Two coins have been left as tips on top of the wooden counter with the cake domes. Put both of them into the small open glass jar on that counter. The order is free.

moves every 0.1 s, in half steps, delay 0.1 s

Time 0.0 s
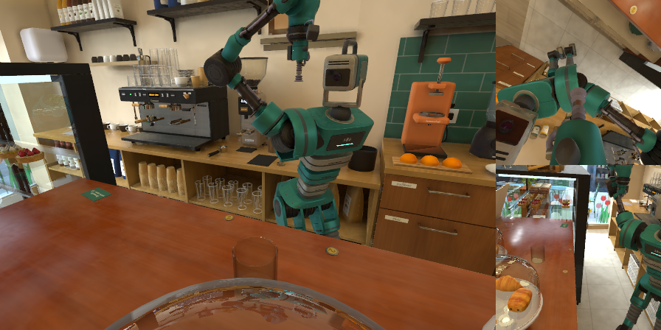C520 R535510430500600500406500467041e483499461

hold
R492508494500504500500
R483522485500508500500e481518483
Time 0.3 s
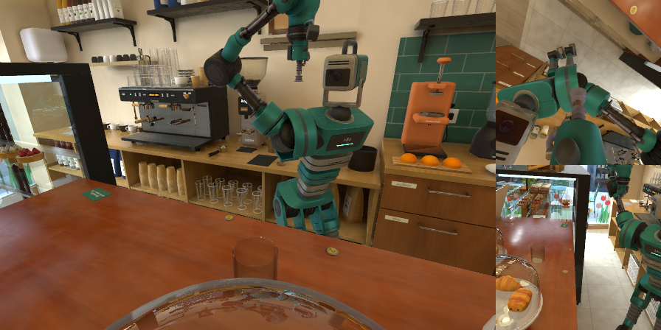C520 R535510430500600500406500467041e483499461

R470538472500514500500
R456554459500522500500
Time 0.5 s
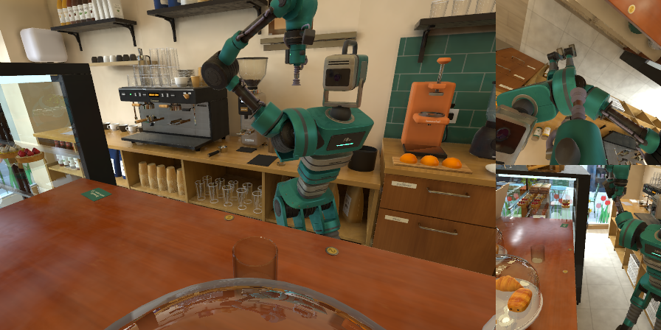C520 R533513427500600500404500471041e481501459

R449562453500526500500
R447566451500526500500e463550486
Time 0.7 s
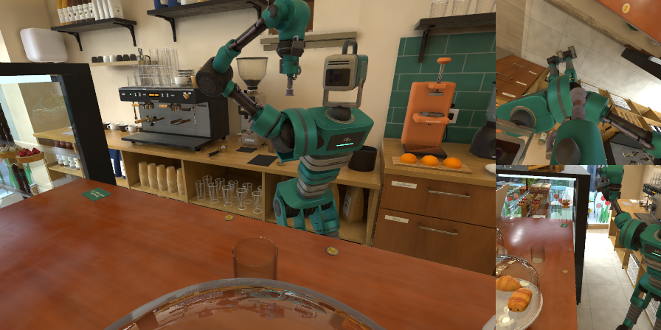C520 R527520423500600500402500480041e476506457

R447566451500526500500e473538508
R447566451500526502500e481528521
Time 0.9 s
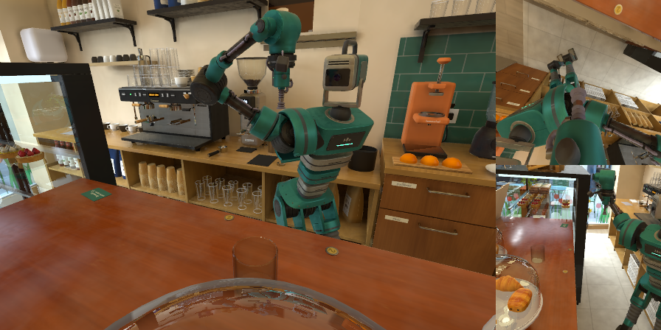C520 R521527417501600500401501490041e472512455

R445566453498526502500e489518523
R445564451498526502500e485522515
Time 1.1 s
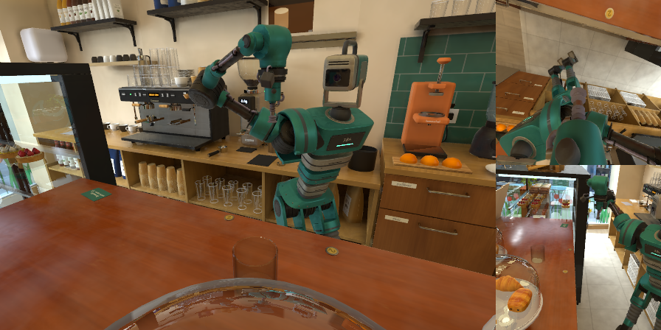C520 R515535412500600501400500500041e470515457

R445566451500526502500e484528499
R447568451500524500500e484530495
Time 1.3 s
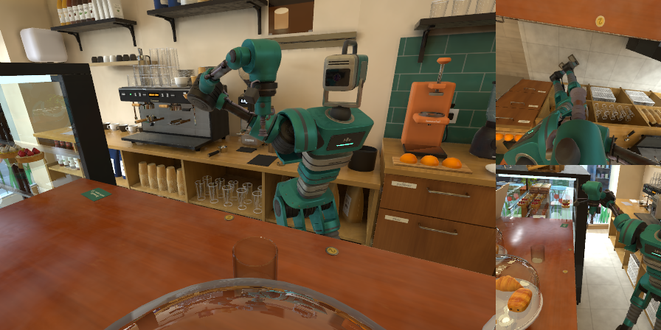C520 R509542406500600500401500510041e468518459

R447568453498524500500
R449570455498526502500
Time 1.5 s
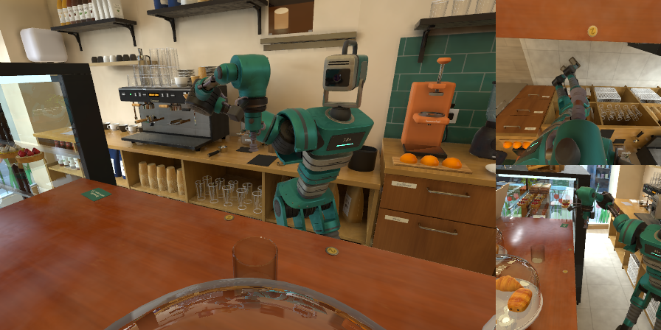C520 R503550401501600500402500519041e466521458

R452574457500524502500
R456576459500518500500
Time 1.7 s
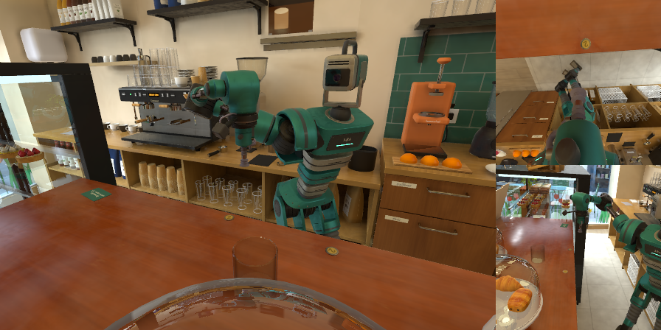C520 R498556397500600500404500527041e465524457

R462574466498510500500
R471570474
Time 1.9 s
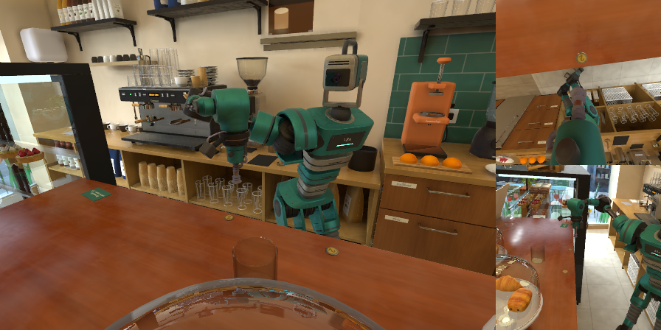C520 R492567392501600501406500535041e464527456

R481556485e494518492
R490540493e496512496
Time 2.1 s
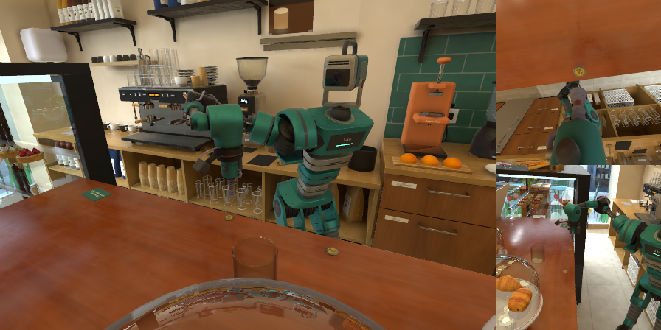C520 R489575390500600500406500535041e463529454

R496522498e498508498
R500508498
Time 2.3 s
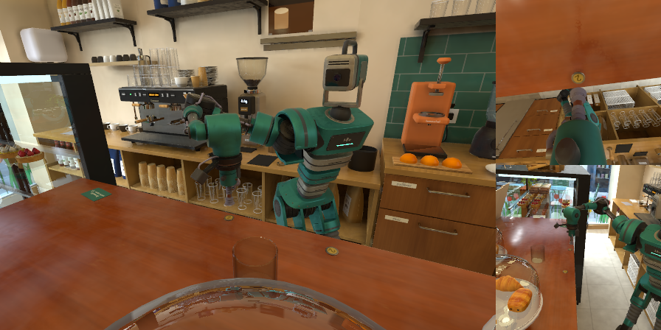C520 R489579389500600500406500535041e462531454

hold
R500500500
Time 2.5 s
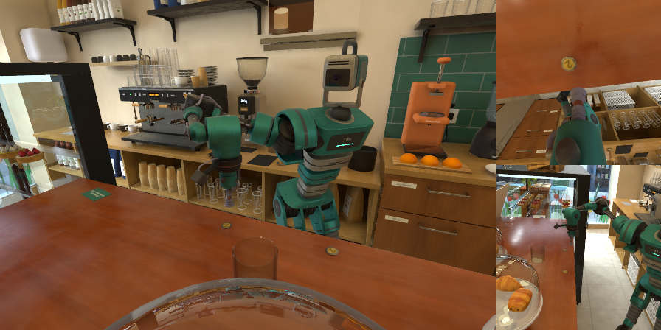C520 R489579389500600500406500535041e462532454

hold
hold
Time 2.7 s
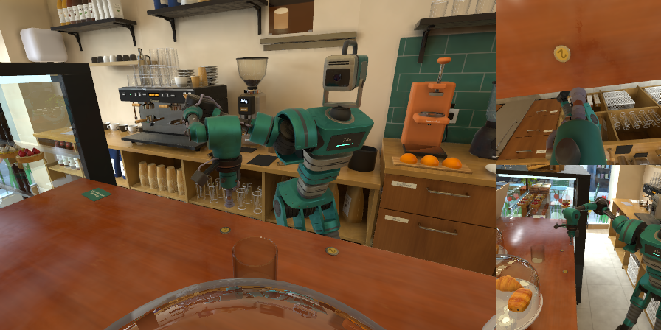C520 R489579389500600500406500535041e462531454

R500500496
R498500472
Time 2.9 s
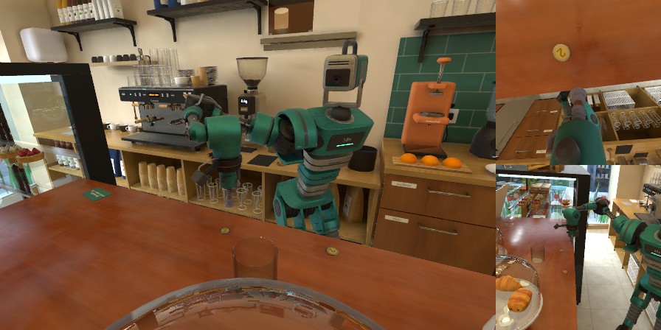C520 R489579389500600500406500535041e462531454

R495500448
R495500444
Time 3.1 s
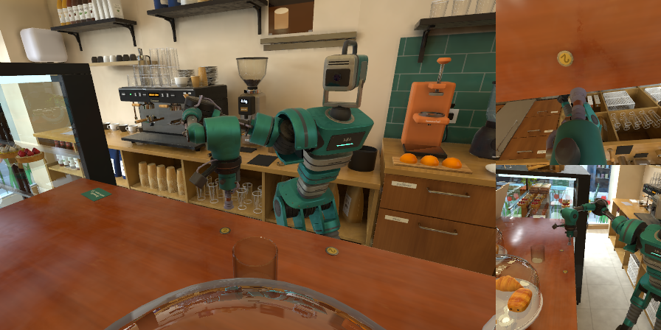C520 R488579385500600500406500535041e462533451

R497500456
R497500476
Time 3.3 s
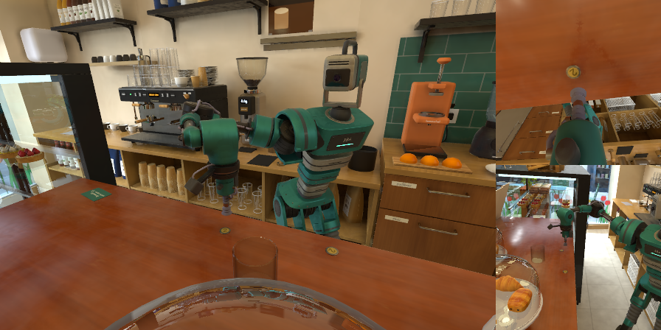C520 R488579379501600500406500535041e462536445

hold
hold
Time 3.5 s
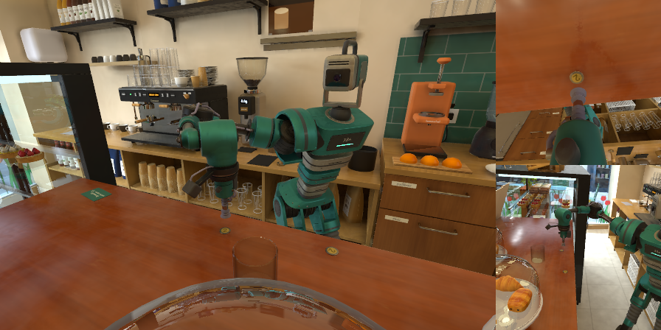C520 R487579377500600500406500535041e462537442

hold
R498514492
R497528486500500500460
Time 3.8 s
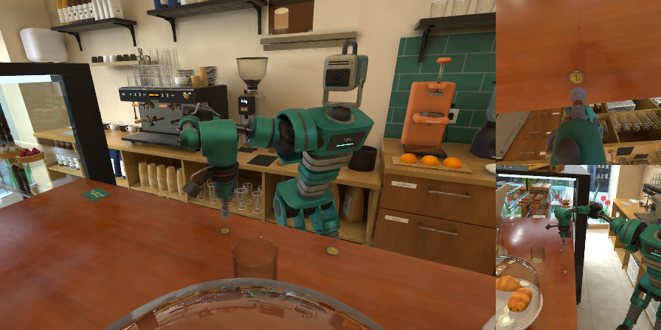C520 R487579377500600500406500535041e462537442

R497532488
R498530494
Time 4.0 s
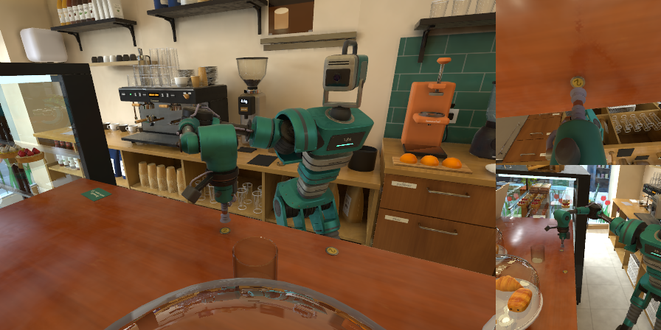C520 R487582375500600500406500535041e462539441

R500524498
R500518500
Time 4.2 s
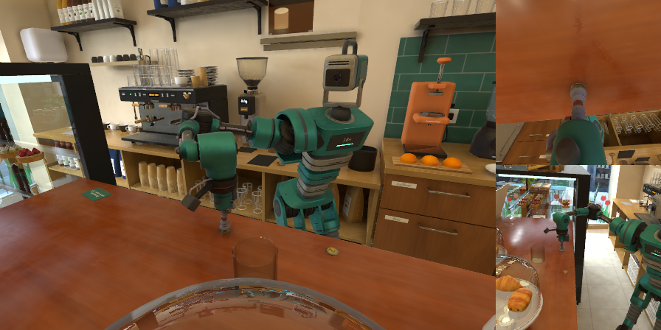C520 R487585374500600500406500535000e462539440

hold
R500504500
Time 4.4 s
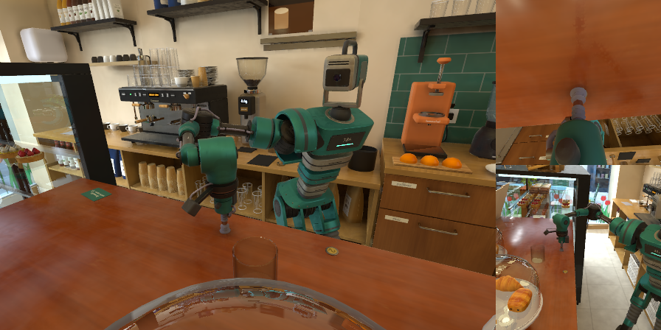C520 R487587374500600500406500535000e462540440

hold
hold
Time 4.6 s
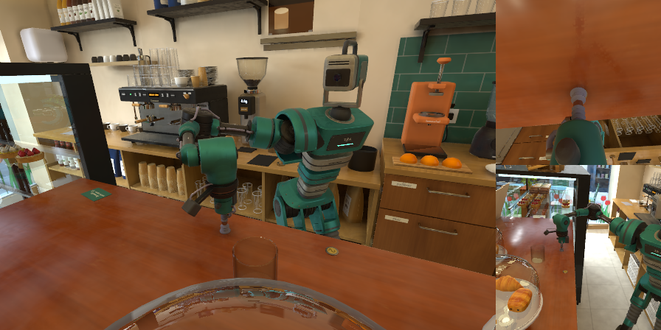C520 R487587374500600500406500535000e462540440

R500482500
R500458498
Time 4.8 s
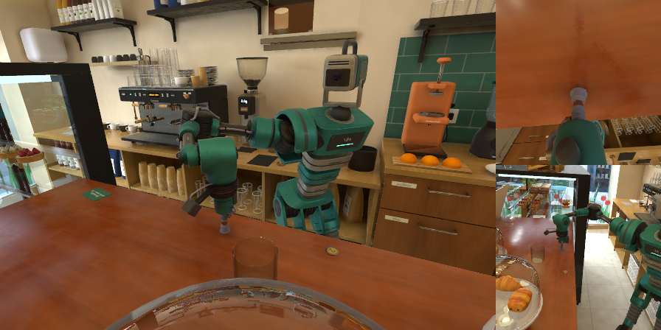C520 R487587374500600500406500535000e462540440

R502428492
R507414484
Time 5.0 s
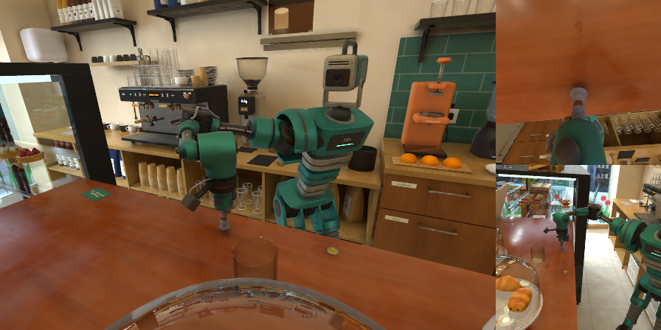C520 R487583374500600500406500535000e462539440

R509428477e510516459
R512450473e514500461
